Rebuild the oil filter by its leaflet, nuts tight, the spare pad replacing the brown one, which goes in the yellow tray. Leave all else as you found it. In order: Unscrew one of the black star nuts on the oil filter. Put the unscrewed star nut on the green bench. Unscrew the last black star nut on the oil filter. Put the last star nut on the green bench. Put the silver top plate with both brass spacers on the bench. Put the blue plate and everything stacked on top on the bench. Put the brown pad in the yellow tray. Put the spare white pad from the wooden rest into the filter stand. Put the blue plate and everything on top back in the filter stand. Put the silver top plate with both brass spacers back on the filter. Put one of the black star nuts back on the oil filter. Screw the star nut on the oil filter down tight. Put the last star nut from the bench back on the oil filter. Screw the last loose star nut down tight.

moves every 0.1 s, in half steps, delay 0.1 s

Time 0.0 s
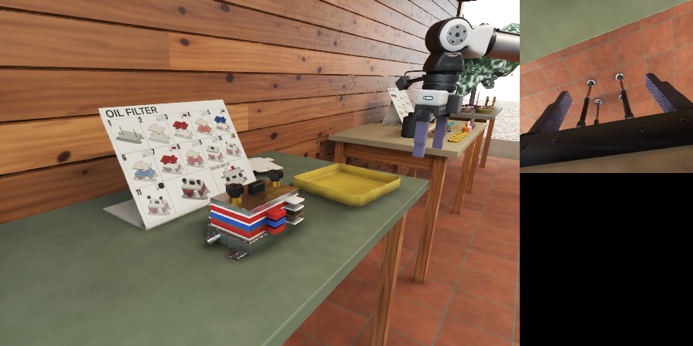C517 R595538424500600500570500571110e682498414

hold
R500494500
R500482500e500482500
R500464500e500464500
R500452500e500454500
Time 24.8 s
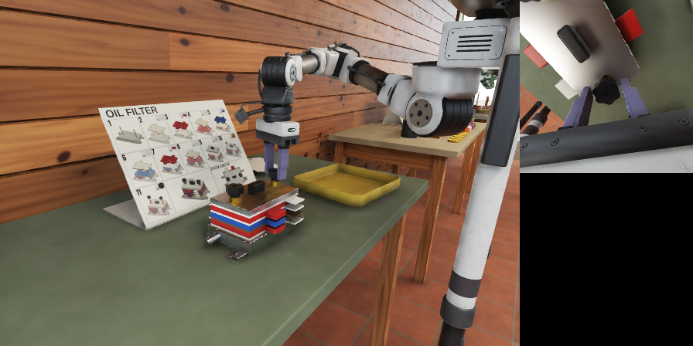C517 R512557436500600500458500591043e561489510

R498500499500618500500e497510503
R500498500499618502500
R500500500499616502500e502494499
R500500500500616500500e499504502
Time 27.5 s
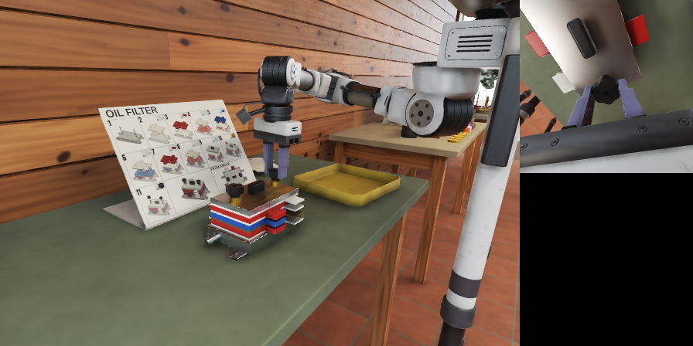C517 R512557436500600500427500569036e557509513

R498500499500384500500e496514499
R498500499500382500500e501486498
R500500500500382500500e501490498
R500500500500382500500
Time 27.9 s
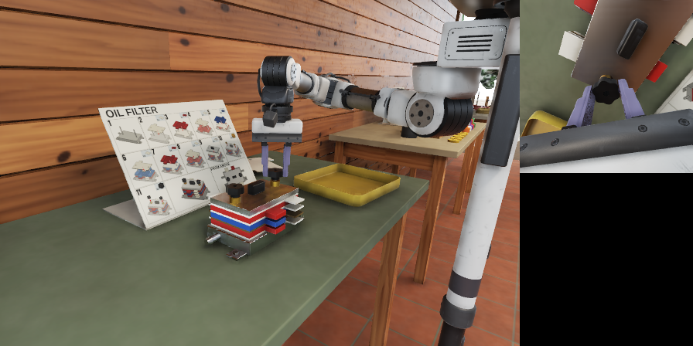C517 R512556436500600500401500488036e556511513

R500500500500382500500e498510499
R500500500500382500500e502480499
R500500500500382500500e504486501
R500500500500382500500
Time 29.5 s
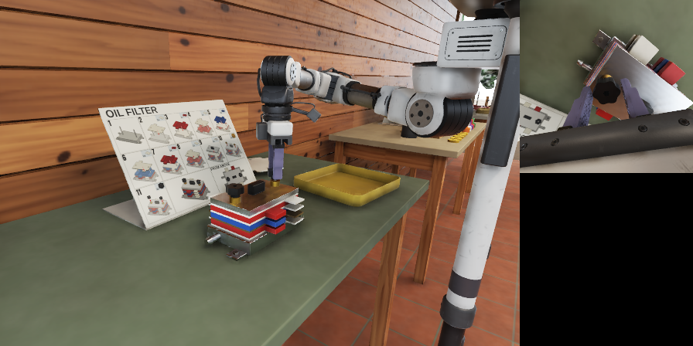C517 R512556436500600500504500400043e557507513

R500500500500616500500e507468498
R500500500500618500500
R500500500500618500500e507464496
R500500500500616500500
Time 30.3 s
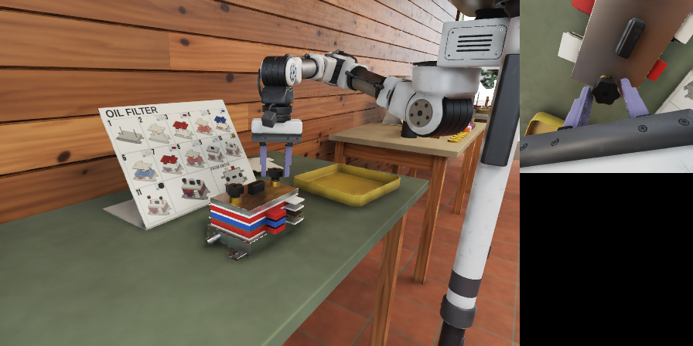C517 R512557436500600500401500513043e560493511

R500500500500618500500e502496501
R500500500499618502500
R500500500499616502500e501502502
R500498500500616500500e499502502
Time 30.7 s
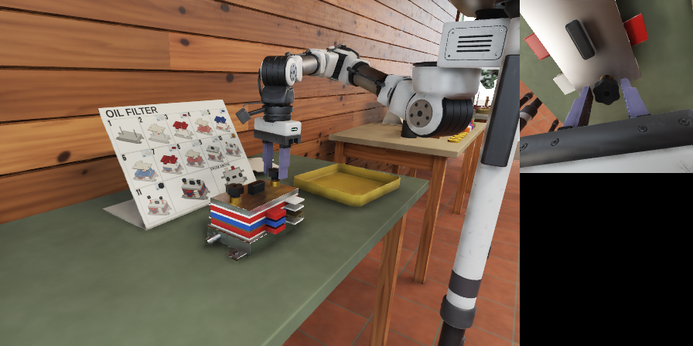C517 R512557436500600500447500585043e561490510

R498500499498616499500
R500502500498616499500e498506499
R500500500500616500500
R500500500500616500500e498506501
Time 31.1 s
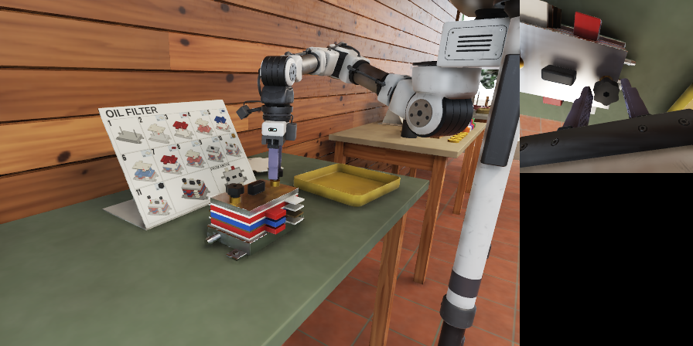C517 R512557436500600500530500595043e561490510

R500498500500616500500e499504502
R500500500500616500500
R500500500500610500482e505480495
R501500498499570502500
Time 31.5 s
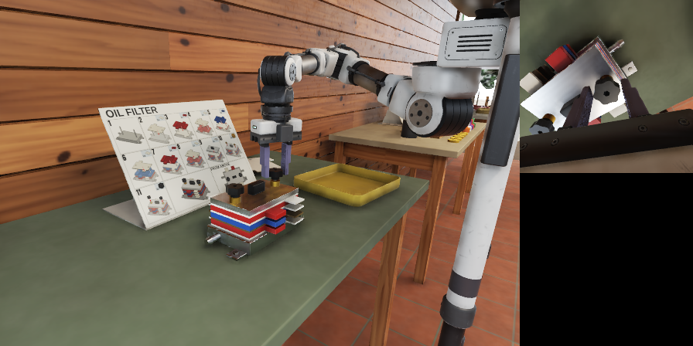C517 R512556436500600501592499539043e561489510

hold
hold
hold
hold
R500500500500452500500
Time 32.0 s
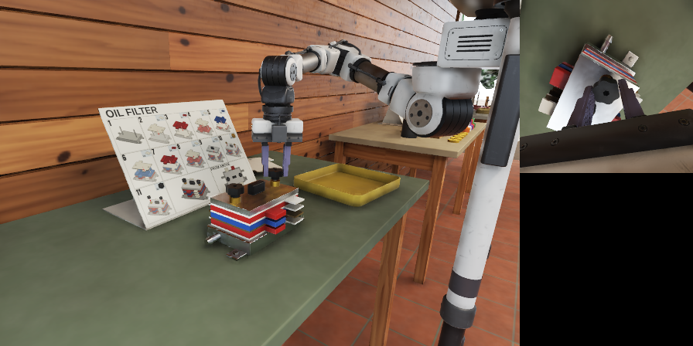C517 R512556436500600500600500509036e562487510

R500500500500404500500
R500500500500384500500
R500498500500384500500e490538506
R498498499500384500500
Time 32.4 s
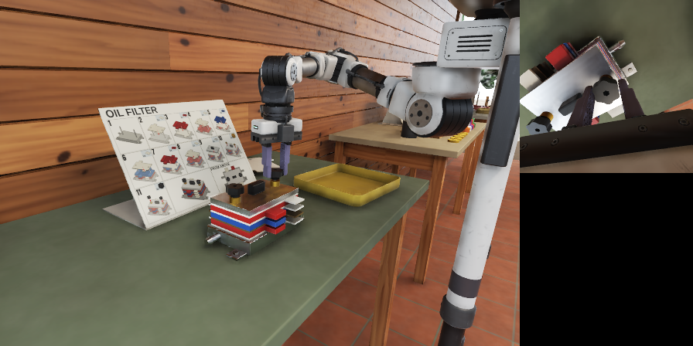C517 R512556436500600500579500561036e560494511

R498498499500382500500e493530504
R498498499500382500500
R498498499500384500500
R498498499500384500500e492528500
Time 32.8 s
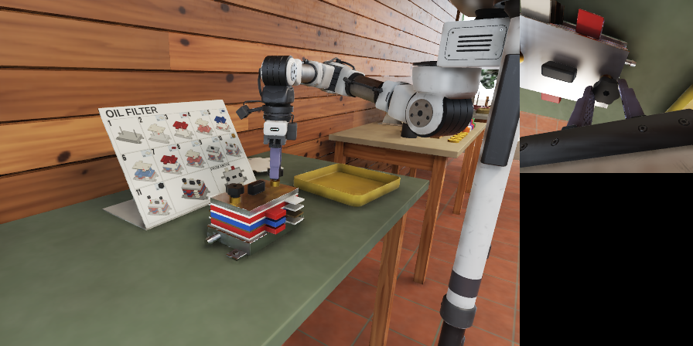C517 R512556436500600500504500600036e559501512

R498498499502384501500
R498498499502384501500
R498498499500384500500e494524500
R498498499500382500500
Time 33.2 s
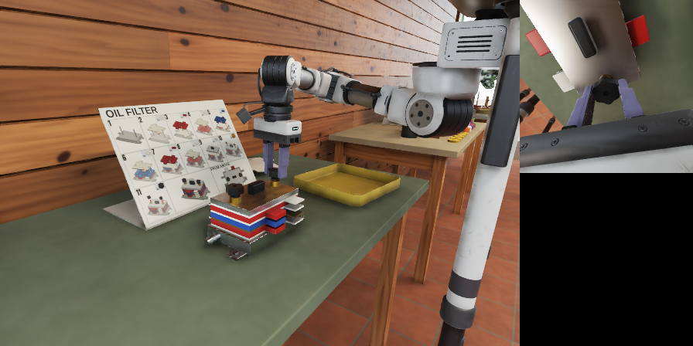C517 R512556436500600500426500568036e557508513

R498498499499382502500e496520499
R498496499499384502500e502486499
R500496500500384500500e504482501
R500496500500384500500
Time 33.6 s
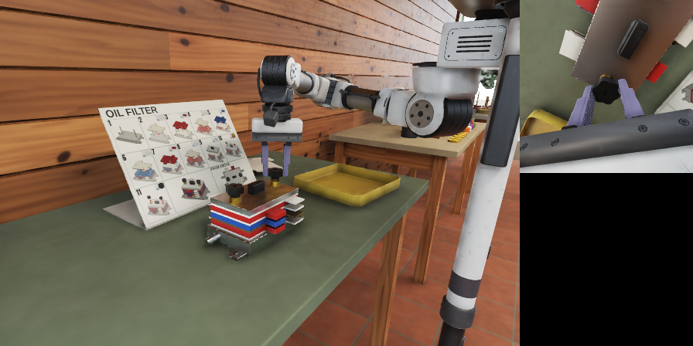C517 R512556436500600500401500487036e556510513

R500496500500384500500e496512499
R501496498500384500500e502486501
R501496498500382500500e502486501
R500496500500382500500
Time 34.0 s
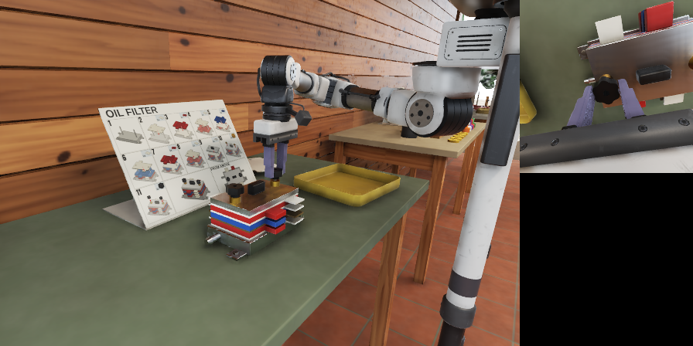C517 R512556436500600500446500416036e556510512

R500496500500384500500e500498500
R500496500500384500500e504482501
R500498500500392500500
R500500500500432500500e498510499
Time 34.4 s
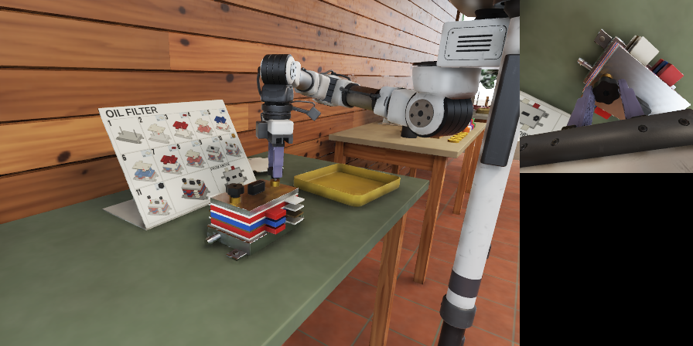C517 R512556436500600500530500405036e556509512

R500500500500474500500
hold
hold
R501472502500524500500
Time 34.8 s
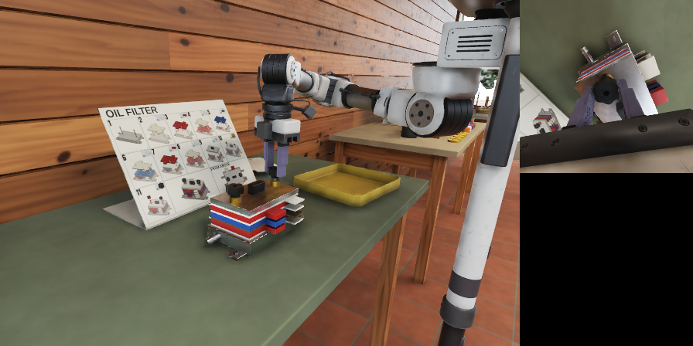C517 R512555436500600500558500418036e556511512

R502446507498550499500e512458501
R503442519500576500500e525448507
R503456532500594500500e537452510
R505478547500602500500e551464519
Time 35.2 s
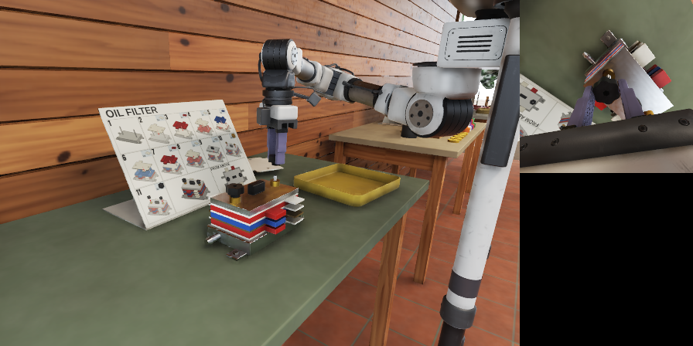C517 R512547438500600500527500404036e559504513

R508498558500604500500e564474524
R508518567500604500500e568482523
R509536571500602500500e570494524
R508552573500602500500e567504521
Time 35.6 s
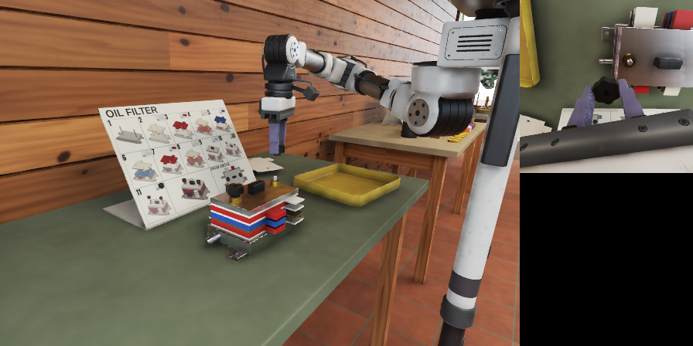C517 R514546450500600500452500412036e572497518

R508566573500604500500e564508518
R508578569500606500500e558516516
R507586562500604500500e546522513
R507592550500604500500e534528512
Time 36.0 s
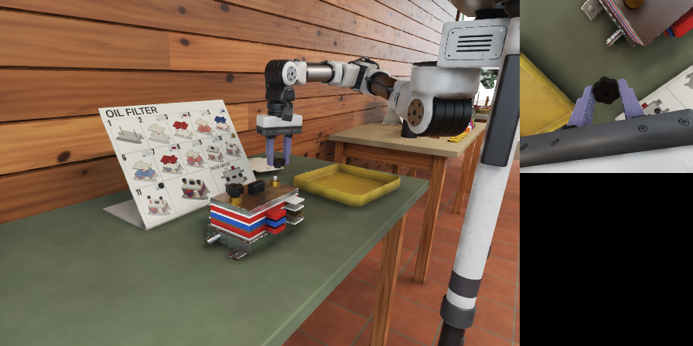C517 R516560465500600500404500472036e585500522

R504592537502600501500e518532509
R502580521502576501500e507530506
R502564509500550500500e501528504
R501536502500526500500e498514501
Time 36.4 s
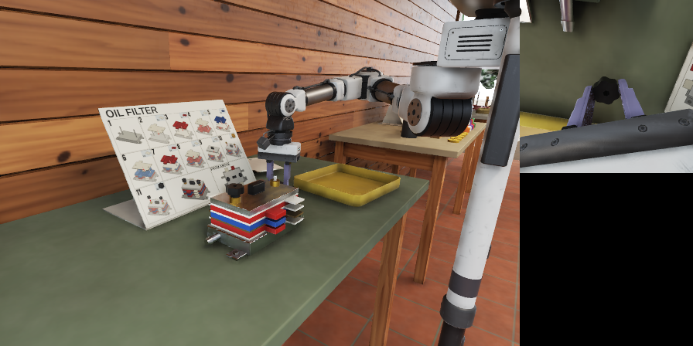C517 R517579473500600500408500540036e590506524

R500514500500508500515
hold
hold
hold
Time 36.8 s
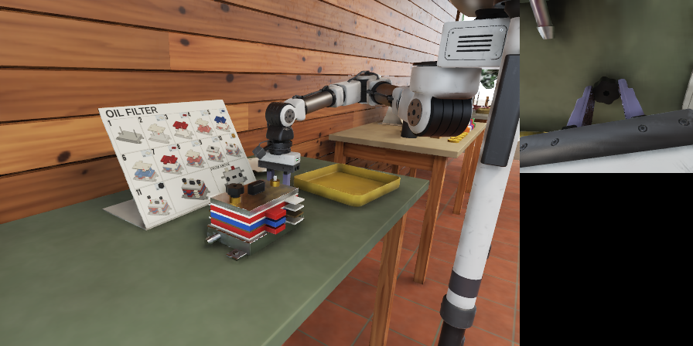C517 R517584474500600500413500550036e590508524

hold
hold
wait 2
R500468500500502500500
R497438497500504500500
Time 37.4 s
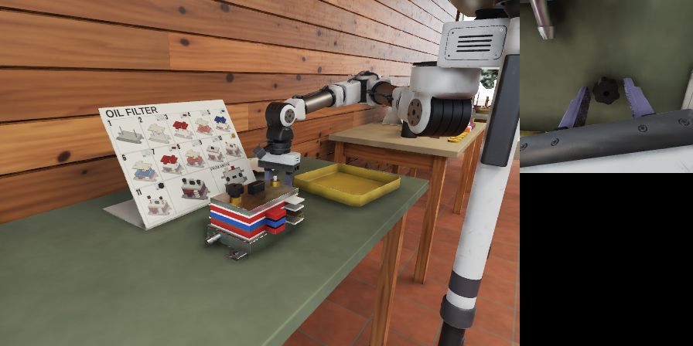C517 R517584473500600500413500550051e590508524

R485422485500516500500
R468420472500534500500e463452485
R449424452500556500500e438446478
R437428436500574500500e416444466
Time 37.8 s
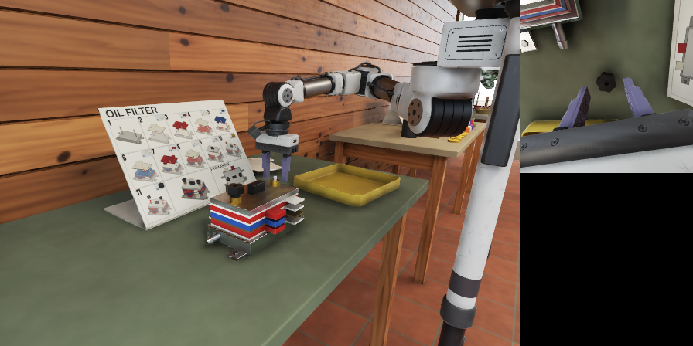C517 R514568471500600500421500561051e587501522

R433434421500588500500e405444454
R434442411500598500500e405464454
R442452403498602501500e406480450
R452460397498604501500e414470443
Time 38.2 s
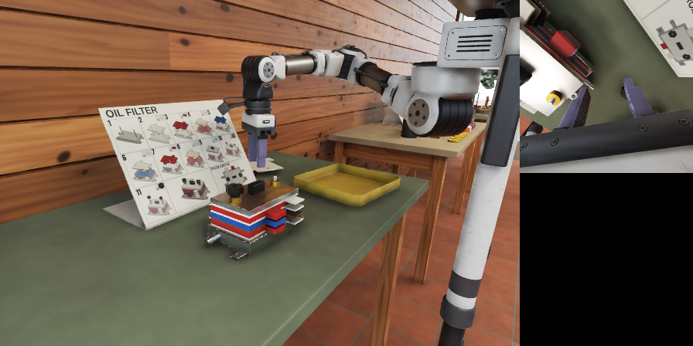C517 R500554454500600501472500596051e567490513

R462466392500604500500e424452431
R471470388500604500500e429460428
R482478387499604502500e429492436
R490486387498602501500e427520442
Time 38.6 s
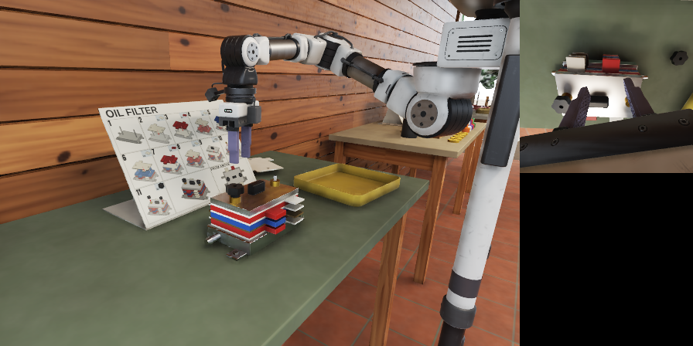C517 R491546431501600501547499588051e549482499

R499498402498586501500e433538452
R505510424500564500500e444548463
R504512457500538500500e465538478
R501506484
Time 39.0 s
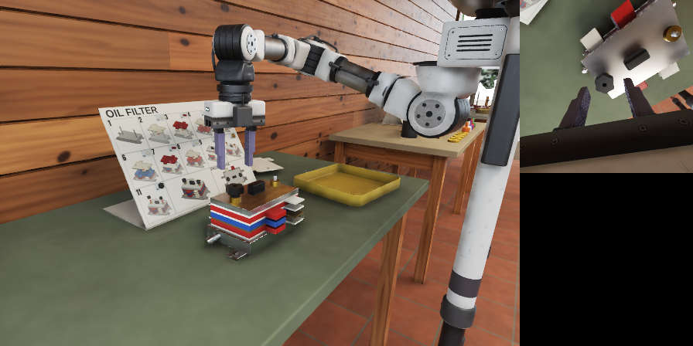C517 R490545410500600500590500543051e535488488

hold
hold
R499522502
R499544502498502499500
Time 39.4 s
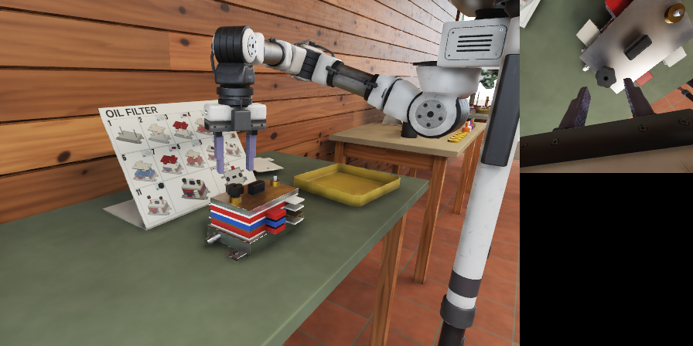C517 R490546408500600500593500537051e533491487

R499552502
R499546502
R500530500
R500514500
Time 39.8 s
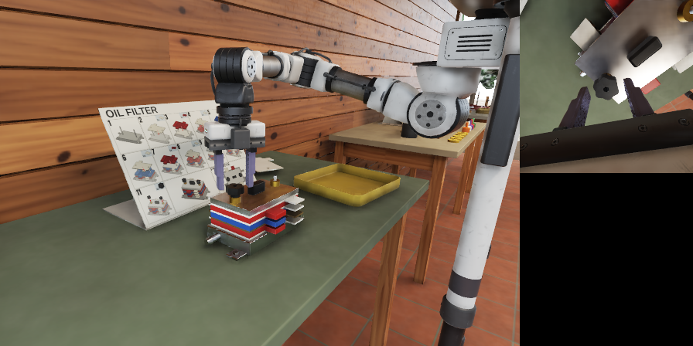C517 R490556409500600499593500536051e532496488

hold
hold
R500498500500500500474
hold
hold
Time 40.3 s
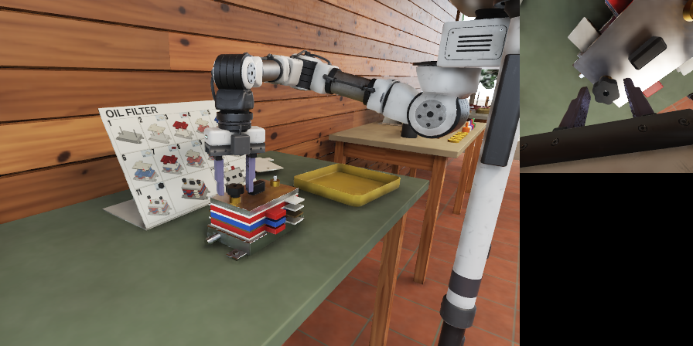C517 R490558409500600499593500536051e532497488

hold
hold
hold
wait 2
R500500500502454501500e498504499
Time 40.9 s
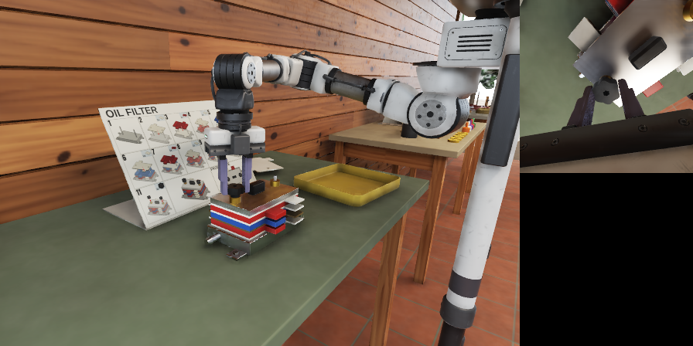C517 R490558409500600499593500536036e532497488

R500500500502408501500
R500500500500390500500e497520503
R500500500500390500500
R500500500500390500500e497522503
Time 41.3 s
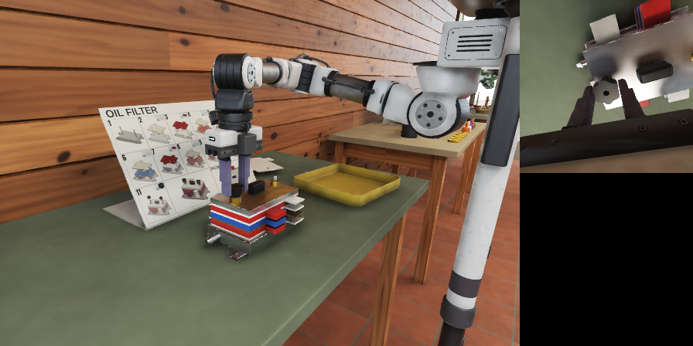C517 R490558409500600500561500579036e531499488

R500500500500388500500
R500500500500388500500e498516501
R500500500500390500500
R500500500500390500500e496516499
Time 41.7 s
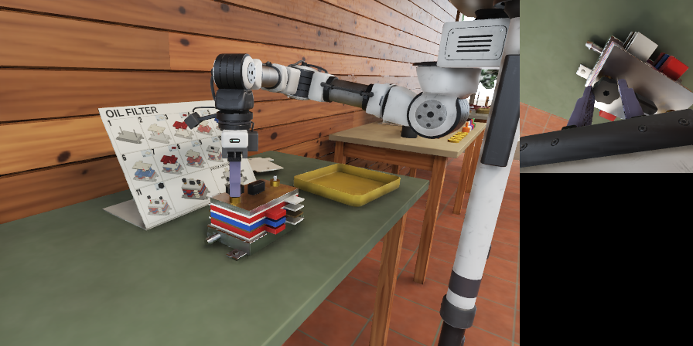C517 R490557409500600500483500599036e530504489

R500500500500388500500
R500500500500388500500e498512499
R500500500500390500500
R500500500500390500500e498512499
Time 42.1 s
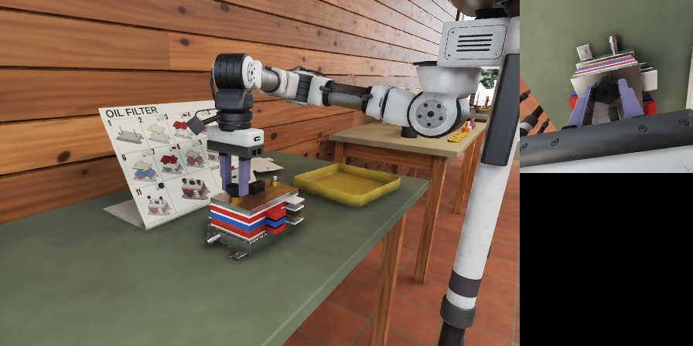C517 R490557409500600500416500554036e530507488

R500500500500388500500
R500500500500388500500e498512499
R500500500500390500500
R500500500499390502500e500508500
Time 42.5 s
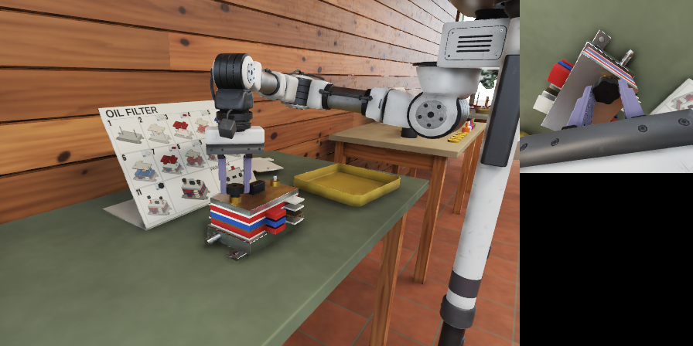C517 R490557409501600500403501475036e529510488

R500500500499388502500
R500500500499388502500e499508498
R500500500499390502500
R500500500499390502500e499512502
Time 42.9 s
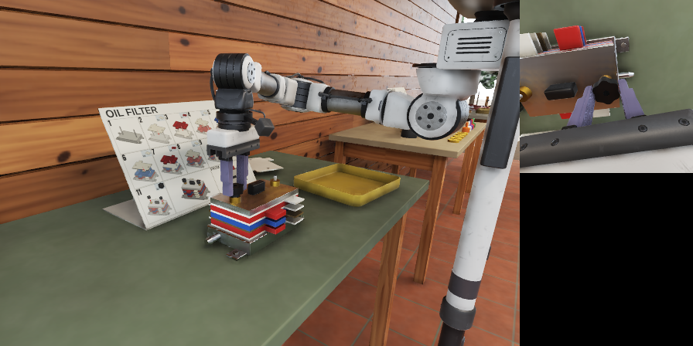C517 R490557409500600500454500411036e529513488

R500500500499390502500
R500500500500390500500e500504500
R500500500500396500510
R500500500500434500508
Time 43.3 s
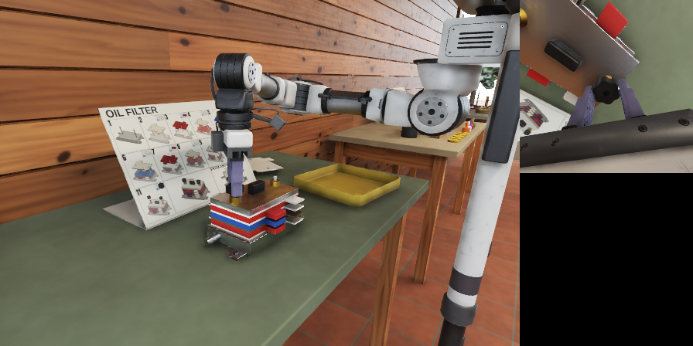C517 R490557409500600500533500406036e529515488

R500500500500476500500
hold
hold
hold
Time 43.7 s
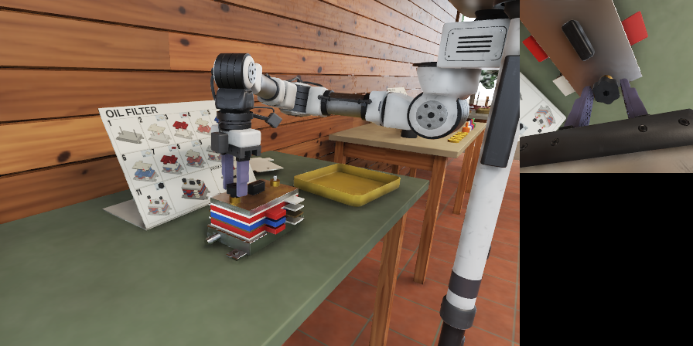C517 R490557409500600500559500420044e529516488

R500500500500508500500
R500500500500550500500e501494502
R500500500500592500500
R500500500500612500500e502488501
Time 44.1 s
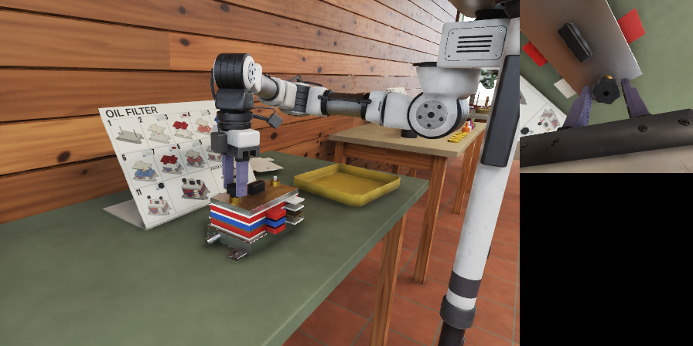C517 R490557409500600500546500411044e529515488

R500502500500618500500
R499498502500618500500e501488502
R500498500498618499500
R501502498500618500500e502484501
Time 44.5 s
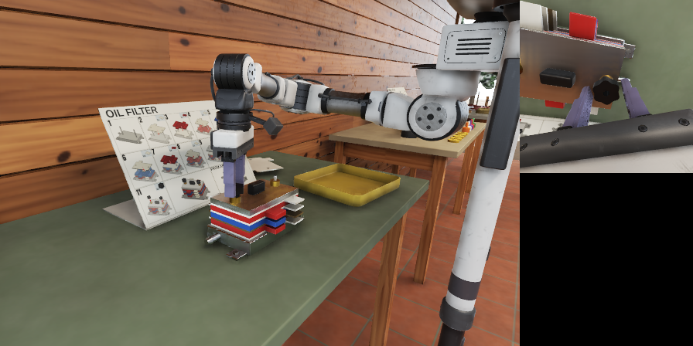C517 R490557409500600500463500407044e529513488

R500504500500616500500
R500498500500616500500
R500496500498618499500e503484503
R500500500500618500500
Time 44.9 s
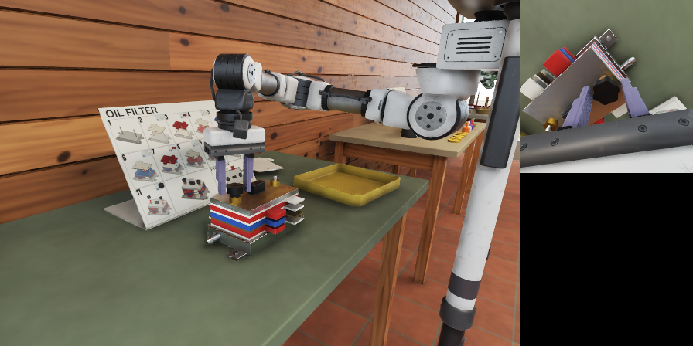C517 R490557409500600500405500469044e529511488

R500500500500618500500
R500502500500616500500e502488501
R500500500498616499500
R500500500498618499500e504482501
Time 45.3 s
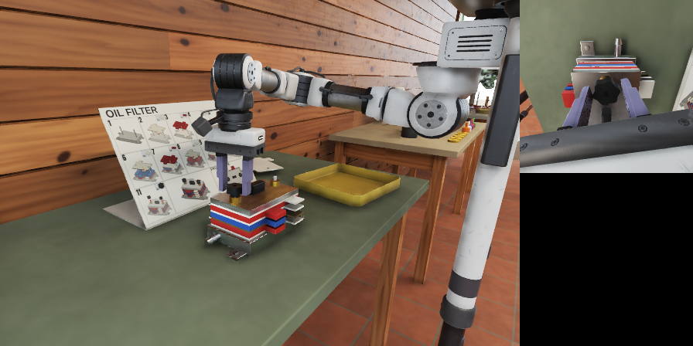C517 R490557409500600500415500553044e530508488

R500500500500618500500
R500498500500618500500e502480499
R500500500498618499500e506478502
R500500500498616499500
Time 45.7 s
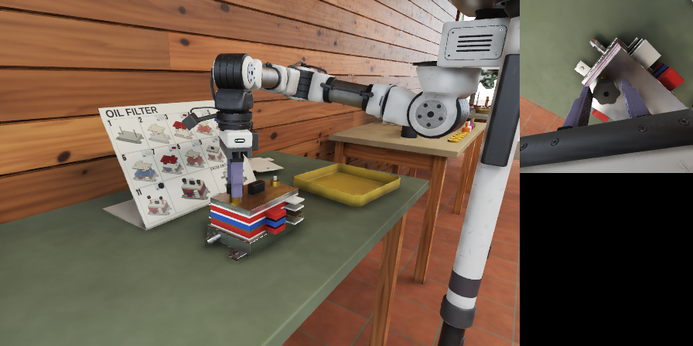C517 R490557409500600500488500599044e530504488

R500500500500616500500e504480499
R500500500500618500500
R500500500500618500500e506474500
R500500500498618499500
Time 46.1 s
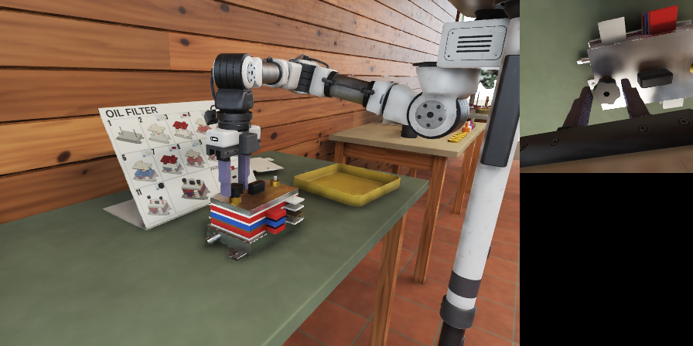C517 R490557409500600500568500573044e531499488

R500500500498610499482e507472498
R500500500500568500500
R500498500500524500500
hold
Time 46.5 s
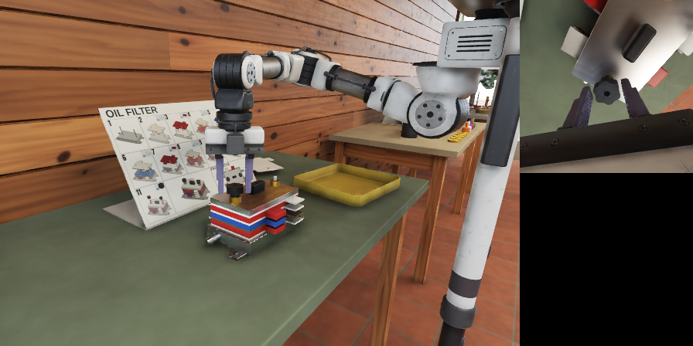C517 R490557409500600500600500509038e532494488

hold
hold
R500500500500450500500
R500500500500402500500
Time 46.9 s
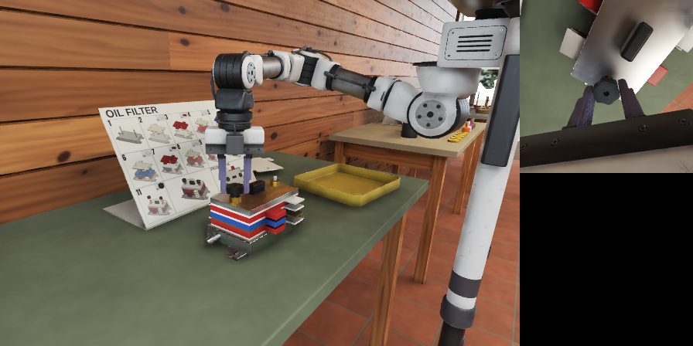C517 R490557409500600500599500511035e533494488

R500498500500384500500e495524503
R500498500500384500500
R500500500500382500500e496520501
R500500500500382500500
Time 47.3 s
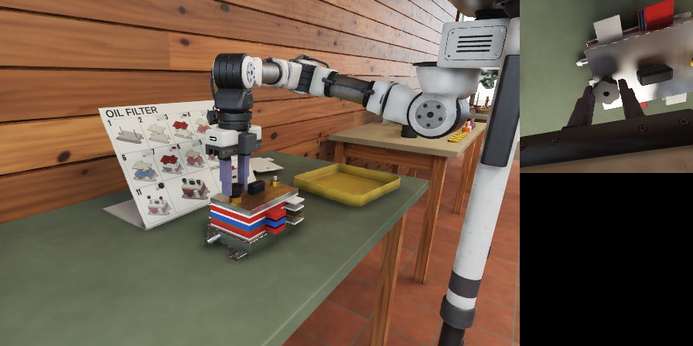C517 R490557409500600500556500583035e531500488

R500500500500382500500e496520501
R500500500499382502500
R500500500499384502500e498518501
R500500500500384500500
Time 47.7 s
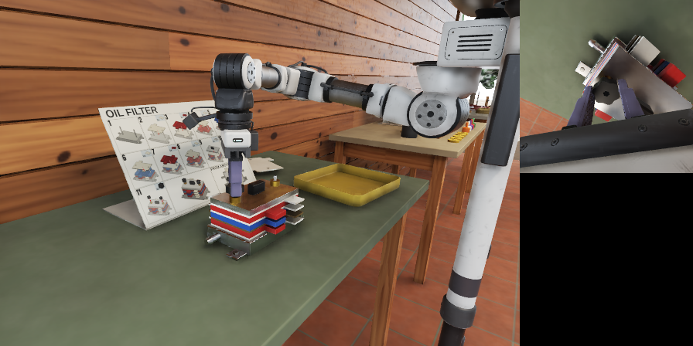C517 R490557409500600500472500596035e530504489

R500500500502382501500e496516499
R500500500502382501500
R500500500502382501500e498510499
R500500500502382501500
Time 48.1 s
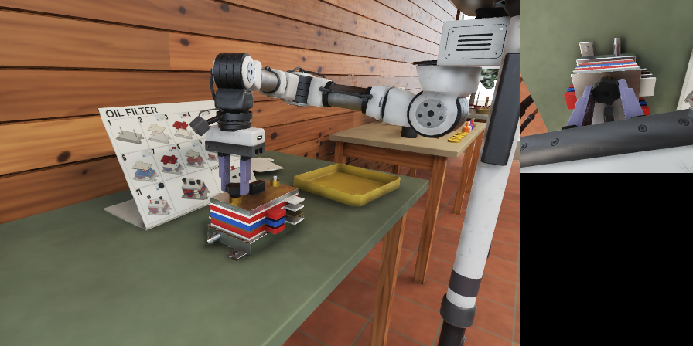C517 R490557409501600500408501540035e530508488

R500500500502382501500e498510499
R500500500499382502500
R500500500500384500500e499512502
R500500500500384500500
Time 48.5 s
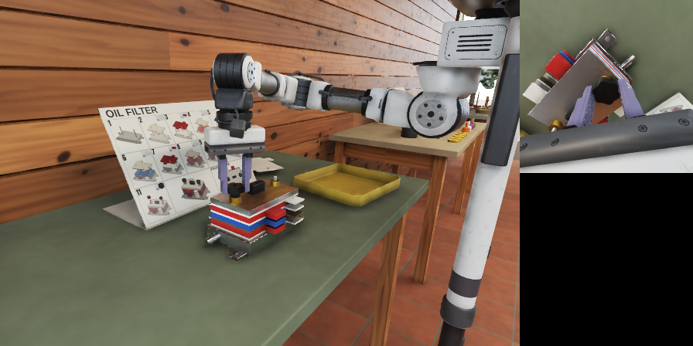C517 R490557409500600500411501455035e529511488

R500500500499382502500e500508500
R500500500500382500500
R500500500500382500500e500506500
R500500500500382500500
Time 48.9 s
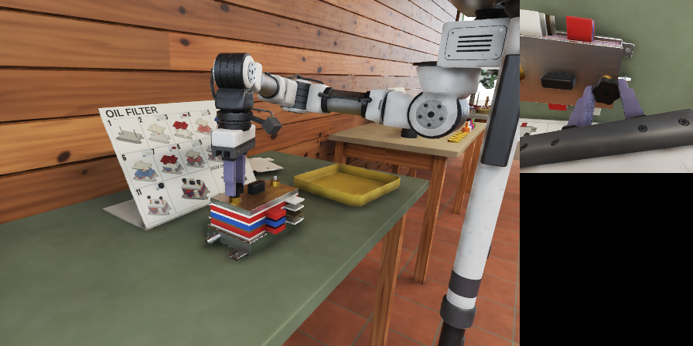C517 R490557409500600500477500403035e529513488

R500500500500382500500e501496502
R498500499500390500510e505476505
R498500499500432500508
R500500500500476500500
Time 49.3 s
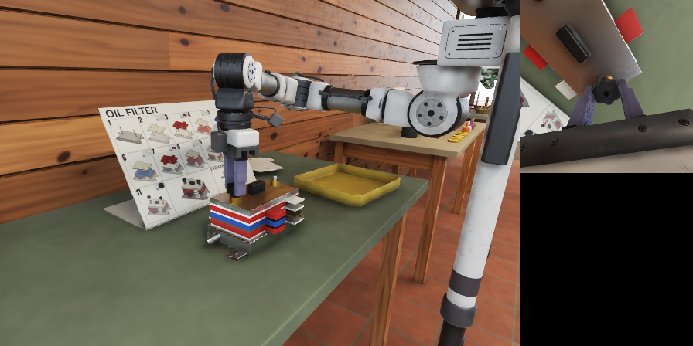C517 R490557409500600500555500417035e529512488

hold
R500500500500508500500
R500498500500550500500e502488501
R500500500500592500500
